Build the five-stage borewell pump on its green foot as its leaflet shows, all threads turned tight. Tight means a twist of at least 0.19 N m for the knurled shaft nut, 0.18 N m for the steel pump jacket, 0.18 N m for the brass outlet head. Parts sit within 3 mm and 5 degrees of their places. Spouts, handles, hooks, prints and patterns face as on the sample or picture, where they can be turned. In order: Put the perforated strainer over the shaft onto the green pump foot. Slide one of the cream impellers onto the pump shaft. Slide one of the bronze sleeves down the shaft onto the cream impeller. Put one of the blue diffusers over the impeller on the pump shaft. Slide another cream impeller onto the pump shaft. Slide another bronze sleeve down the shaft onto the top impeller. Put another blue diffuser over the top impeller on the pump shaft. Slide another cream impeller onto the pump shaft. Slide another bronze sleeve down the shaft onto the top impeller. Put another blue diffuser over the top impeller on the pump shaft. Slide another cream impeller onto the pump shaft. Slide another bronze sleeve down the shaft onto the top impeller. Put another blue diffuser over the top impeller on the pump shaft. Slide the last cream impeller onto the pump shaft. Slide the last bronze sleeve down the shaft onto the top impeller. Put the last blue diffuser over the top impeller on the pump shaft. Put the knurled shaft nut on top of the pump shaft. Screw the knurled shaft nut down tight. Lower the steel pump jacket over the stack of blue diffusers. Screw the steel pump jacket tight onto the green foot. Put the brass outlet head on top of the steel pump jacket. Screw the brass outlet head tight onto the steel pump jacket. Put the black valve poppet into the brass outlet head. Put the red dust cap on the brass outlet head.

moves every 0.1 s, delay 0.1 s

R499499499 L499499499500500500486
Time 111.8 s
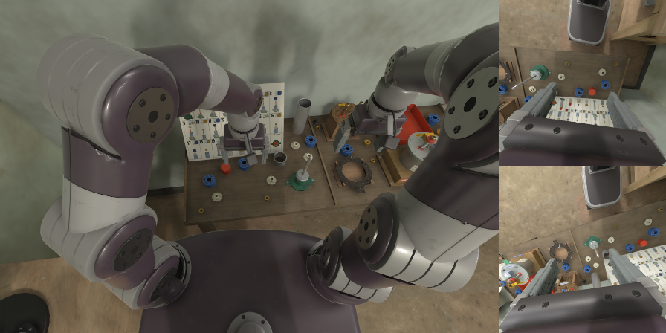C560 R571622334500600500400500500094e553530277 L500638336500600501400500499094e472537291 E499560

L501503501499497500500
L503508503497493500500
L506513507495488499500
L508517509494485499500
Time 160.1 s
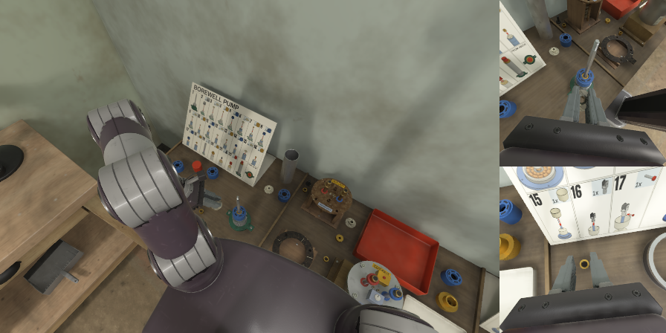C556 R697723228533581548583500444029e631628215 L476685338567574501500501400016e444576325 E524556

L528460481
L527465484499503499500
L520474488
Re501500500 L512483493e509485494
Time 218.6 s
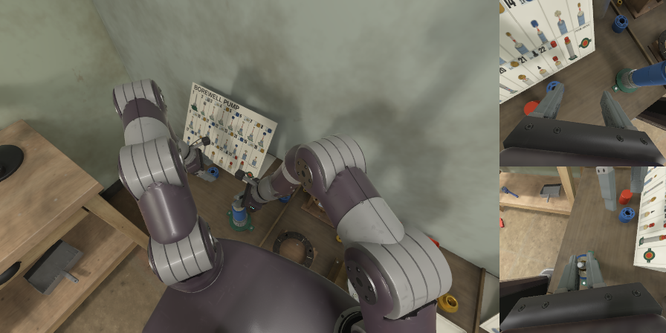C556 R491686337443581515525500597020e535576302 L466695378549587511524499403070e447583345 E524556

L496537530503489495500
R502498497 L496533526503490496500
R507495496 L497523519503492497500
R513490495 L498514513503495499500
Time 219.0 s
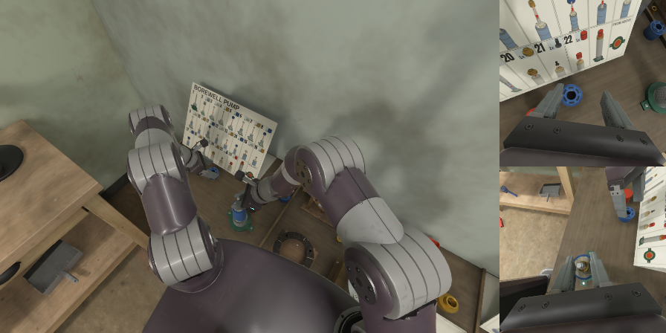C556 R491687337443581514525500597030e535577302 L464712391553582521539499408070e445603349 E524556

R523485492 L500506506502497500500
R531485488500501500500 L501501501
R538496482500502500500
R541510476500503500500
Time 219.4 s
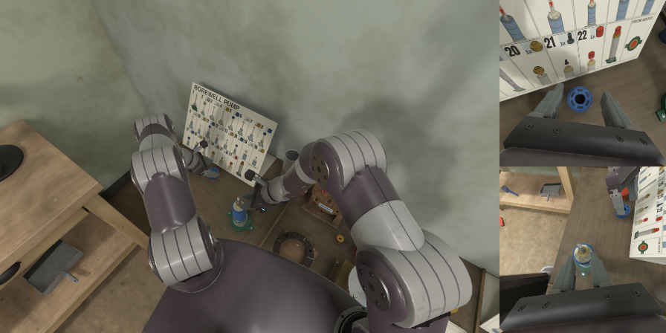C556 R500682334443581515526500597030e542571300 L464716395553581525543500410070e445609349 E524556

R543517473500503500500
R544519474500503499500
R546516478500504499500e533511503
R550513482499504500500e539510503
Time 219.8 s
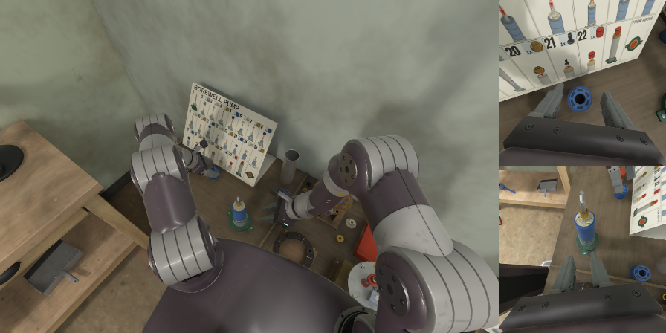C556 R518687324444581518530500595030e553573299 L463716395553581525543500410070e444609350 E524556

R553509487499504500500e544508501
R554506493500504499500
R555502496500503499500
R556501498500503499500
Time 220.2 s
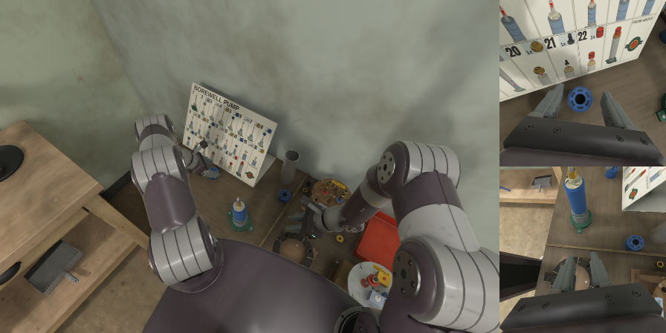C556 R540692319444580521535500593030e571577299 L463717395553581526543500410070e444609350 E524556

R556500499500504499500
R556500499499504499500
R556500499499504499500
R556501499500504499500
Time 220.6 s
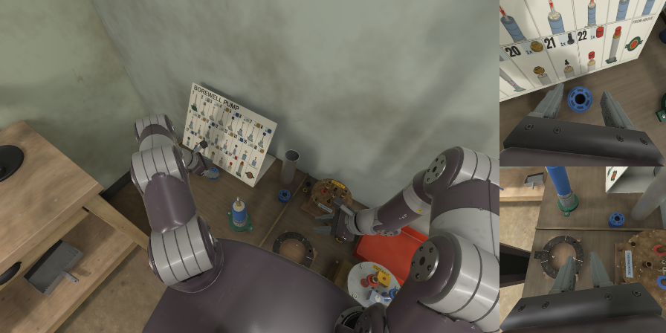C556 R563692318446580524540500592030e590577294 L463717395553581525543500410070e444609350 E524556

R555503500500503499500
R555507503500503499500
R550516508499503499500
R544526514499503499500
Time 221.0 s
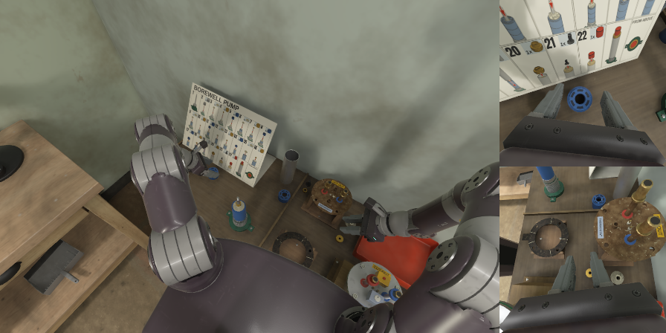C556 R586694319447580527545500589030e605580289 L463717395553581526543500410070e444609350 E524556

R533536519500502499500
R522541522
R515542523
R511539522
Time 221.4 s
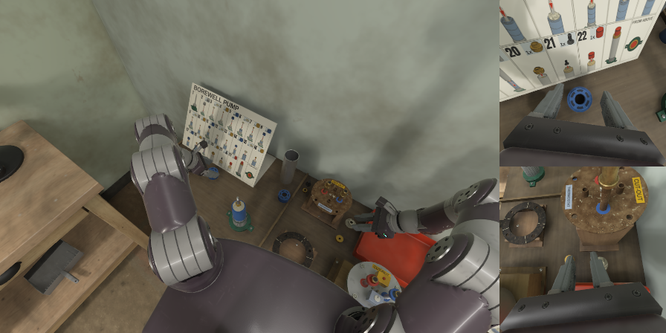C556 R600708326447580527547501588030e612597291 L463717395553581526543500410070e444609350 E524556

R507529516
R505518510
R503508505
R501502501
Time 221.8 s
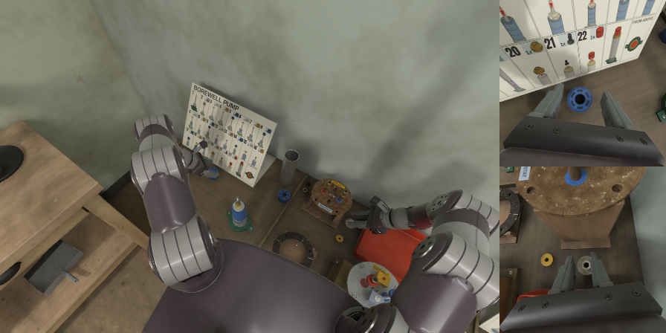C556 R604721333448581527547501588030e612613294 L463717395553581526543500410070e444609349 E524556

hold
hold
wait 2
R500500500
hold
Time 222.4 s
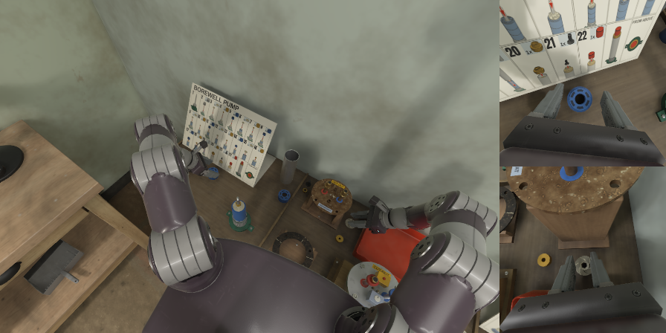C556 R604721334448581528547500588030e612614294 L463717395553581526543500410070e444609349 E524556

hold
hold
L500503500
L500508501
L501511500
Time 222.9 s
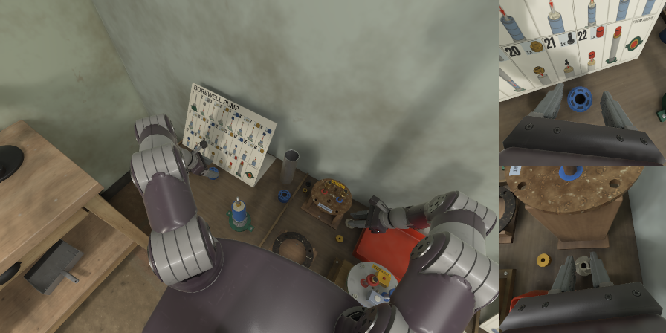C556 R604722334448581528547500588030e612614294 L463717395553581525543500410070e444610350 E524556

L501512499
L500511499
L500509499
L500505499
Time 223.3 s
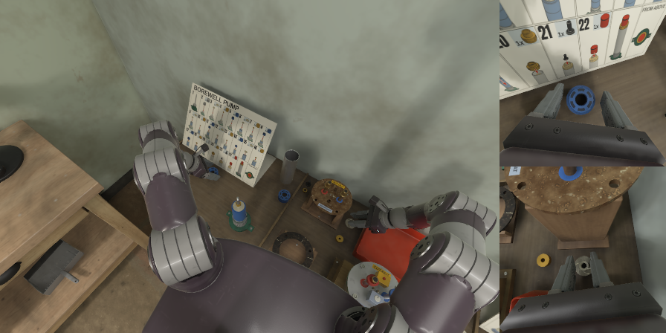C556 R604722334448581528547500588030e612614294 L463723395553581525543500410070e444615350 E524556

hold
hold
L500499499500500500477
hold
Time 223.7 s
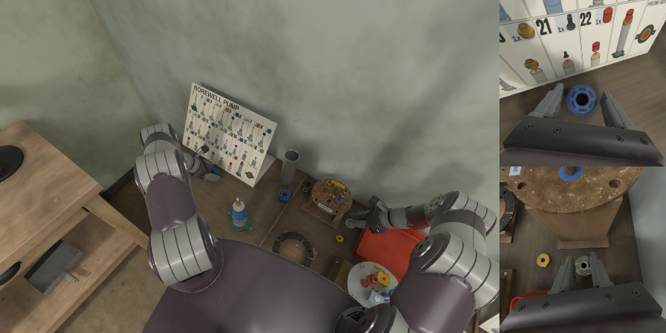C556 R604722334448581528547500588030e612614294 L463724395553581525543500410070e444617349 E524556

hold
hold
L500497499
L500492499
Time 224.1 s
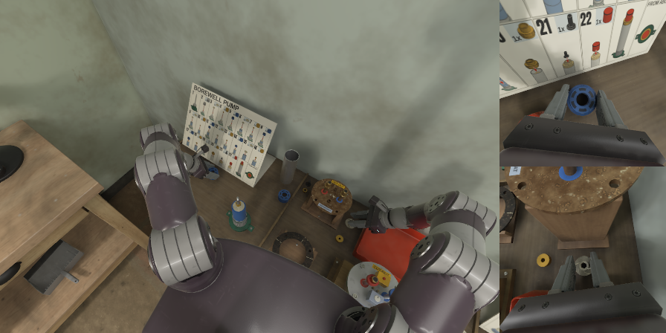C556 R604722334448581528547500588030e612614294 L463724395553581525543500410050e444617350 E524556

L501485497
L504474490500504500500
L507466482500508500500
L511463472500513499500
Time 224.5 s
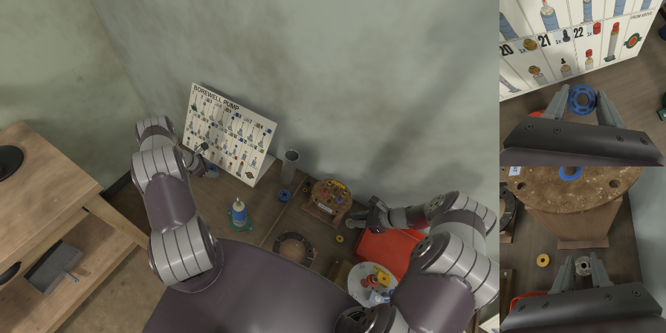C556 R604722334448581528547500588030e612614294 L464716393553581524540501408051e444610349 E524556

L514463463499516499500
L515463460499518499500
L515463459499518499500
L515464459499518500500
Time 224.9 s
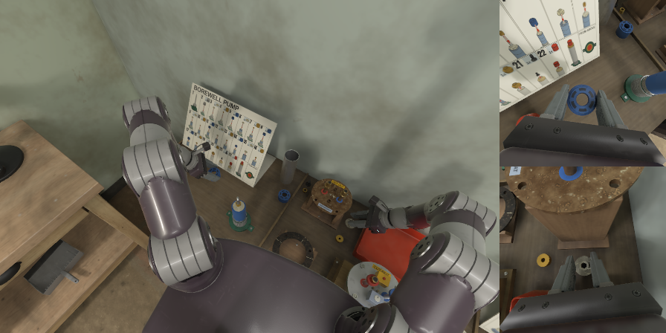C556 R604722334448581528547500588030e612614294 L469701378557581511519501402051e445593346 E524556

L515464459499518500500
L515463459499519499500
L515464459499519499500
L514464460499518499500
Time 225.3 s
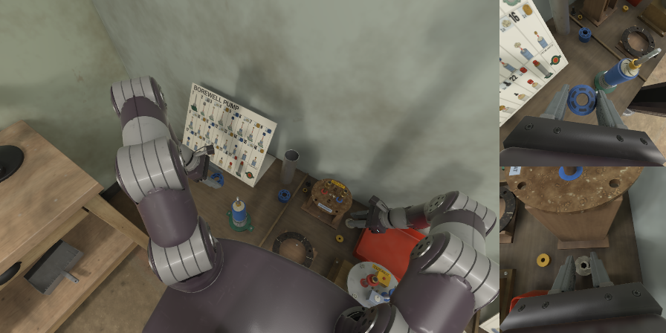C556 R604722334448581528547500588030e612614294 L475686361558581496493501400051e449576341 E524556

L514465460499518499500
L513467462499517499500
L511470467499515500500
L508477475499511500500
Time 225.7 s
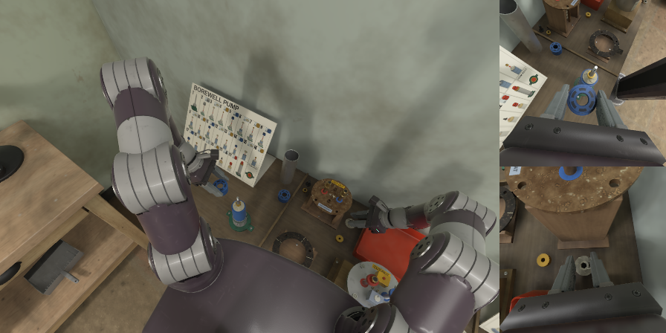C556 R604722334448581528547500588030e612614294 L481672345555581482469500405051e454562333 E524556

L505485484499508499500
L502493492
L500498497
hold
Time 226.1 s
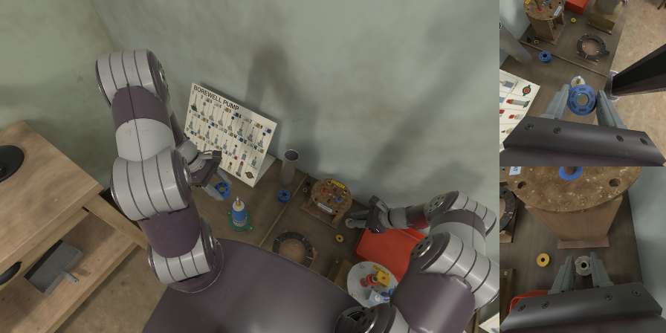C556 R604722335448581528547500588030e612614294 L483666339554581476460500408051e458556328 E524556

hold
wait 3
L499500499
hold
hold
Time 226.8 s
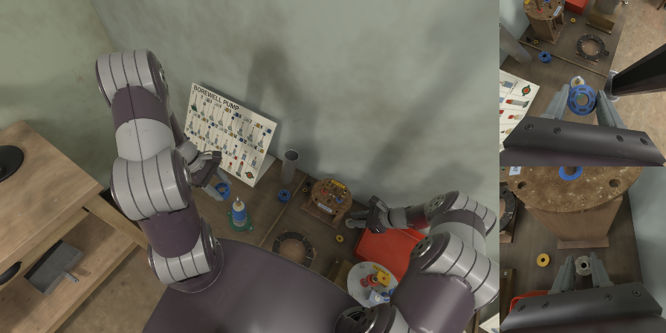C556 R604722334448581528547500588030e612614294 L483666339554581476460500408051e458556328 E524556

hold
R499503499 L506499498
R498507499 L513500497
R499510499500501500500 L520501495
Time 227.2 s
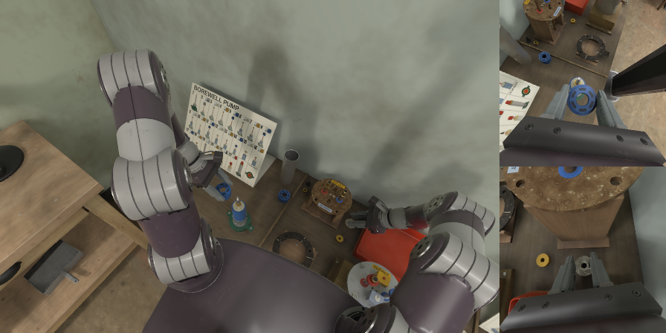C556 R604723334448581528547500588030e612614294 L485667339554581476460500408051e458556328 E524556

R500509499 L525501494
R500505499 L523502495501501500500
R499501499500500500483 L516505496
L508509497
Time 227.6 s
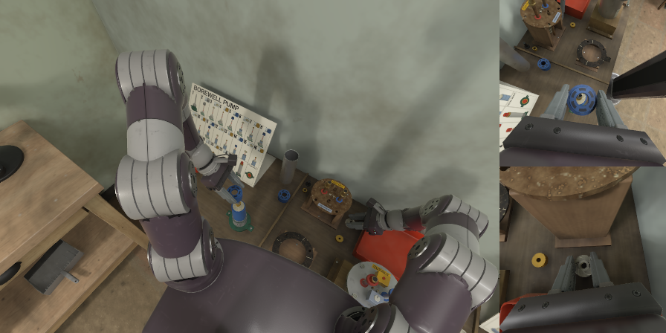C556 R604726334448581528548500588028e611618294 L494668337553581476459500409051e464556329 E524556

L502512498
L499513499
R500498499 L499515500
R500493499 L499521499
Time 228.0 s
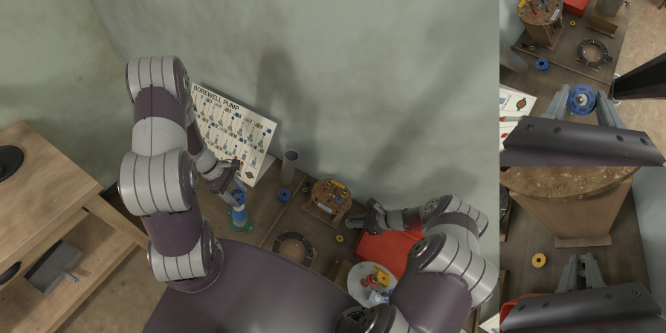C556 R604726334448581528548500588016e612618294 L495673336554581476459500409051e466560332 E524556

R499485498 L499525499
R495475490500497500500 L499524499
R490468481500494500500 L499521499
R484465472500491501500 L499516498
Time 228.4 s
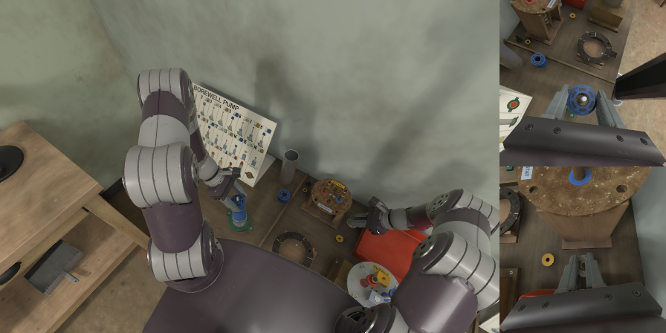C556 R603718331448581527546499589016e612611294 L495684336554581476459500409051e465569337 E524556

R479465467500489501500 L499509499
R474463474499490501500 L500504499
R469461486499493501500
R466460498499495501500
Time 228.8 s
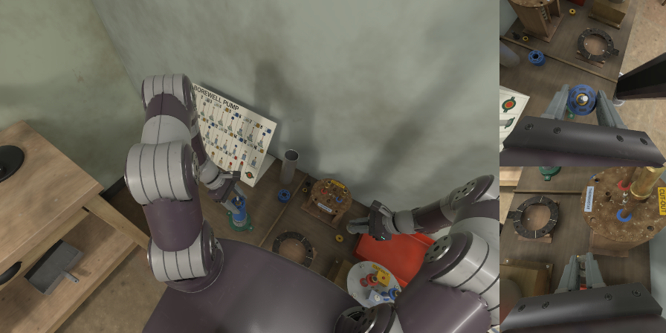C556 R593703321445581520534499594016e610593292 L495687337554581476459500409051e464573340 E524556

R465460507
R468462510500498501500
R472466509
R479475506
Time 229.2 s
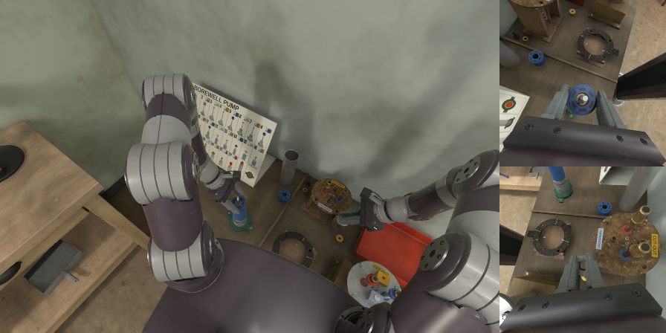C556 R580687324445581518531500595016e599577293 L495687337554581476459500409051e465573340 E524556

R486484504
R493492502
hold
hold
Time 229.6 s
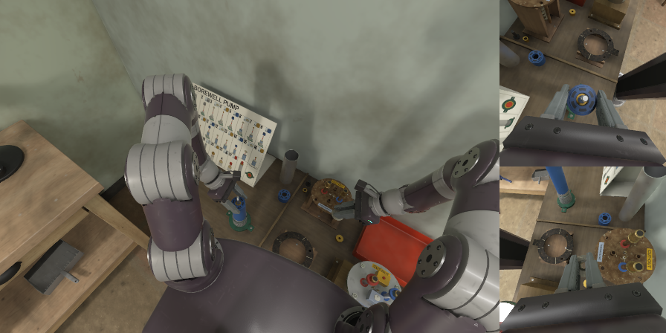C556 R575681325444581518530500595016e593570293 L495687337554581476459500409051e465573340 E524556

R492498500500499500500 L500502499500500500520
R483496501500498500500
R470494502500497500500
R459492503500497500500 L498498500
